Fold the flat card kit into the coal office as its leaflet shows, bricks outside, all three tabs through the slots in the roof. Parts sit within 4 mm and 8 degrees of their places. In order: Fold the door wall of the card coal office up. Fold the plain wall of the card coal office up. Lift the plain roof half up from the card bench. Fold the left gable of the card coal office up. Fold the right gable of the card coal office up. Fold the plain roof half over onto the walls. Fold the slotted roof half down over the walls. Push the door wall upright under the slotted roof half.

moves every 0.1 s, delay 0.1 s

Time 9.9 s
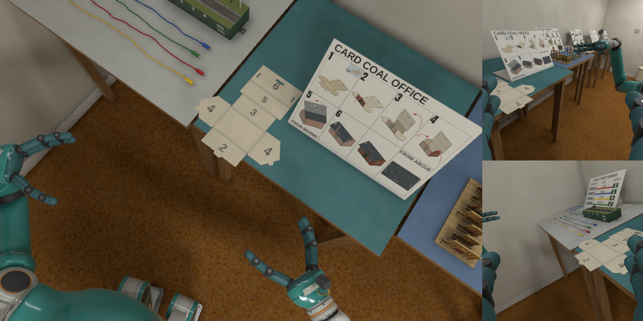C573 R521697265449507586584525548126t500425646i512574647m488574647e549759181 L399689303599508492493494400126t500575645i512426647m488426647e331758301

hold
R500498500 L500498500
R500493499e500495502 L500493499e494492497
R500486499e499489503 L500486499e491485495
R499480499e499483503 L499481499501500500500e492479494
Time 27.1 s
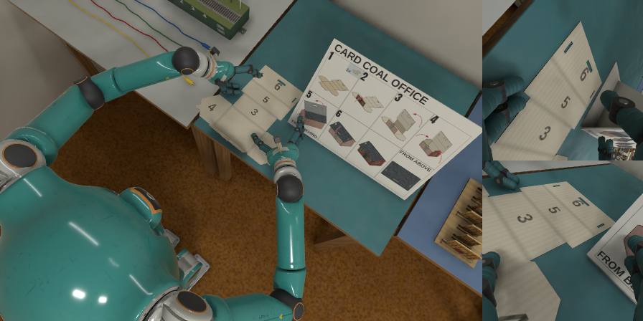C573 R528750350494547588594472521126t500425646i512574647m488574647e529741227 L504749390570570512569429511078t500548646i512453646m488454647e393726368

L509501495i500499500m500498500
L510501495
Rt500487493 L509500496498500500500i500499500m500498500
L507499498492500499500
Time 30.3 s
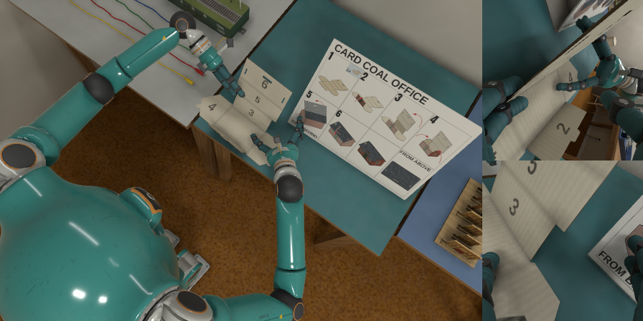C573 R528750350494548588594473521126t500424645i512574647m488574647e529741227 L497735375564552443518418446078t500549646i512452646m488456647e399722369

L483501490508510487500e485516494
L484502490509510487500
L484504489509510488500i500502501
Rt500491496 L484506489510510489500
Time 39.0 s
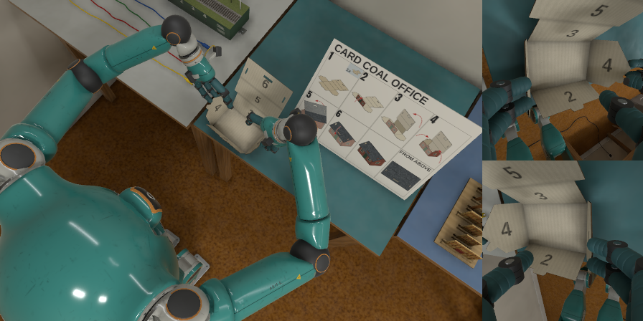C573 R512732342463587533565549442054t500461645i512532646m488532646e541713256 L484731366543582461561442445069t500547646i512462646m488462647e395713374

R499499500513500515500i500503500 L500498500486501485500i500496501m500496500e487525490
R501497499514500514500i500505500m500505500 L498497502486500486500i500495500m500494500
R502499498513500513500i500505500m500505500 L497499502488500487500i500495500m500494500
R502501498507500508500 L498500501493500492500
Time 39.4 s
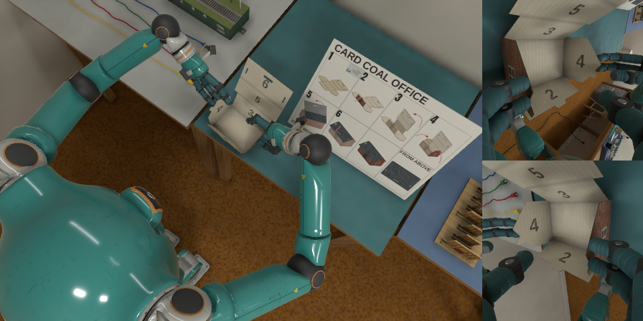C573 R512731342446569548552572454057t500461645i512535646m488535646e540723248 L484730366558562447546421459073t500547646i512458647m488458647e389723370

R501501499502500503500
hold
Li500499500
L500501500
hold
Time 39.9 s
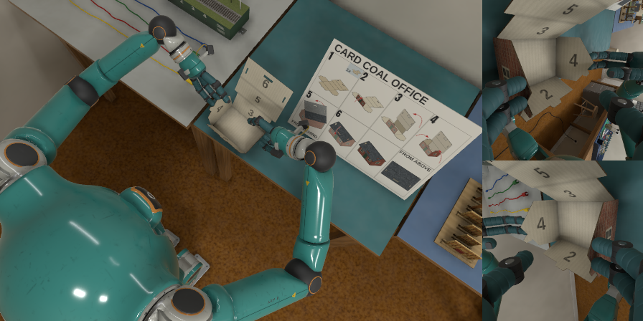C573 R512731342443564551548576457060t500461645i512538646m488538646e538726245 L484730366561557445542418462076t500547646i512455647m488455647e388726369

hold
L500500499
hold
hold
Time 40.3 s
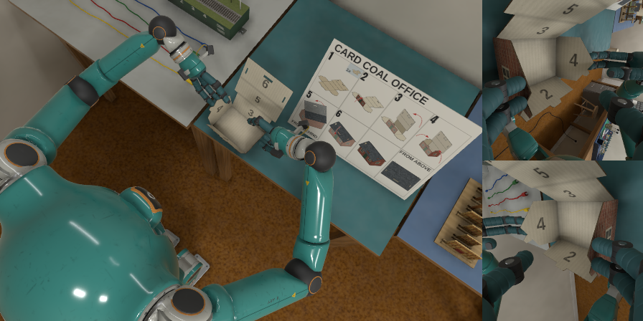C573 R512731342443565551548576457060t500461645i512538646m488538646e538726245 L484730366561557445542418462076t500547646i512454647m488454647e388726369

hold
R499501500502498499500 L500501501498498501500
R499502499503496497500 L501502503496495502500
R498503497506493495500 L502503505493492504500
R498504496509491493500 L503504507490488505500
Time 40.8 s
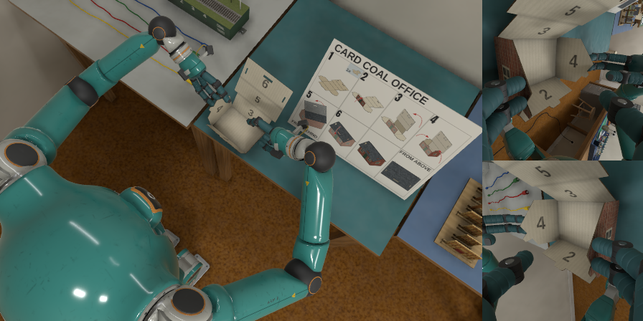C573 R512732341443564551551576460060t500461645i512538646m488538646e538726245 L484730367562556445545417466076t500547646i512454647m488454647e387726369

R498506495510490492500 L503505508488487506500
R498506495510489491500 L503506508488487506500
R498505495510489491500 L503506508488487506500
R499506495509489492500 L502506508488487506500
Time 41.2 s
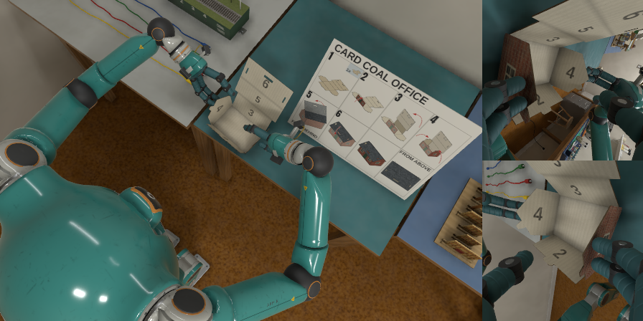C573 R511734339443564552564574480060t500461645i512538646m488538646e538728242 L485732370567553448556418489076t500547646i512454647m488454647e386728368

R499506495510489492500 L501506508488487506500
R499507496510489492500 L501507508488488506500
R499507496510489491500 L501507508488488506500
R500507495510489491500e496507495 L501508508488488506500
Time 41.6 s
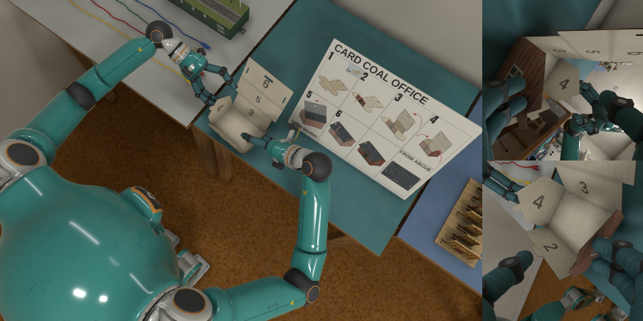C573 R511736337442563552575567503060t500461645i512538646m488538646e537730239 L486735374572550452563424516076t500547646i512454647m488454647e384730366

R500507495511489491500 L500508508487488506500
R500508496511489491500 L500508507487488505500
R501508496510488491500 L500509507487489506500e499507494
R501509496510488491500 L500510506487490506500
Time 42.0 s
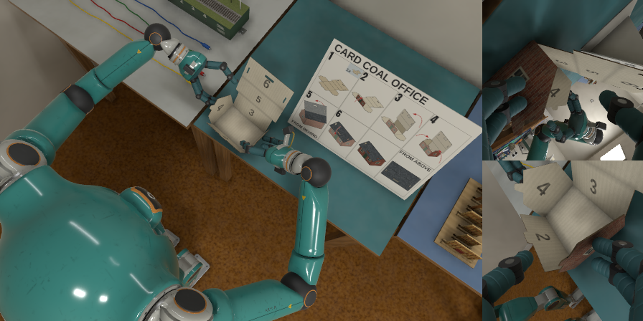C573 R511739335442562552580553527060t500461645i512538646m488538646e536732237 L486738377577547456564435542076t500547646i512454647m488454647e382732365

R501510497511489490500 L501510505487491507500
R501510497511489490500 L502510505487492508500
R501509497511488490500 L503509504488495509500
R502509498510489490500 L505509502490499510500
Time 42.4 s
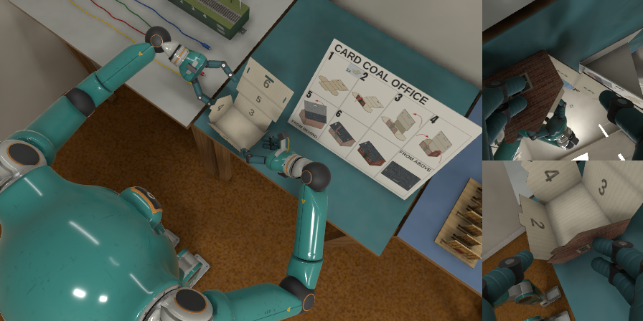C573 R511743334441562552581537546060t500461645i512538646m488538646e535734234 L486742380578546457562450560076t500547646i512454647m488454647e383734364

R502509499510490491500 L507508500495506509500
R502508499509490492500 L509506499498511507500
R502507500508490492500 L510504497500515504500
R502507500508491492500 L509502496502516502500m500500499
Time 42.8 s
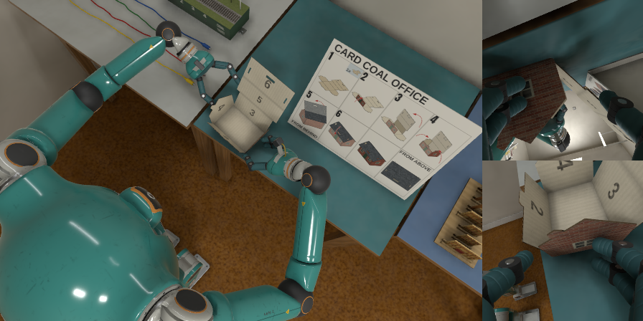C573 R512747333441562553575517564060t500461645i512538646m488538646e534735233 L488746380570550449570467563076t500547646i512454647m488454647e391728367

R502505500506494495500 L506501497503511500500
R501504500503497497500i500501501 L503500498504506497500
R500503501503498497500 L502497498506506493500
R500502501503498497500 L502495497508507489500
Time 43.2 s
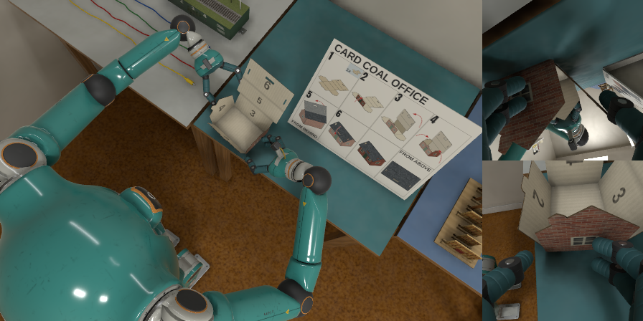C573 R513749333441562552568504573060t500461645i512538646m488538646e534735232 L492747379558552438581467548076t500547646i512454647m488454646e401722368

R500502501502499498500 L502495496510508487500
R500502501501499499500 L501495496510508486500
R500501501501499499500 L500494496510508486500m500501501
R500501501502500498500 L500495496510508487500
